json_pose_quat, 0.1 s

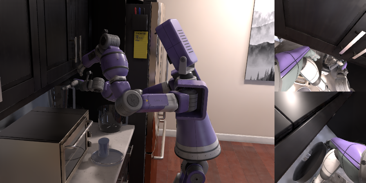R 720 -71 352, 89 41 -20, 42 -91 0, 96, tips 14 -15 122, 20 114 119, 3 113 122, -13 110 120. L 485 132 518, 9 -78 -62, -91 -32 27, 96, tips 15 12 123, 21 -106 124, 4 -106 125, -13 -107 122. Camera 89 1571 796, 11 -96 -26, -99 -12 3
{"right": {"position": [0.720, -0.071, 0.352], "rotation": [0.135, -0.756, -0.166, -0.619], "gripper": 0.096, "thumb": [0.014, -0.015, 0.122], "index": [0.020, 0.114, 0.119], "middle": [0.003, 0.113, 0.122], "ring": [-0.013, 0.110, 0.120]}, "left": {"position": [0.485, 0.132, 0.518], "rotation": [0.342, 0.768, -0.471, 0.268], "gripper": 0.096, "thumb": [0.015, 0.012, 0.123], "index": [0.021, -0.106, 0.124], "middle": [0.004, -0.106, 0.125], "ring": [-0.013, -0.107, 0.122]}}

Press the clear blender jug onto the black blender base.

{"right": {"position": [0.719, -0.071, 0.348], "rotation": [0.135, -0.755, -0.165, -0.619], "thumb": [0.014, 0.028, 0.123], "index": [0.020, 0.089, 0.125], "middle": [0.005, 0.092, 0.125], "ring": [-0.012, 0.096, 0.124]}}
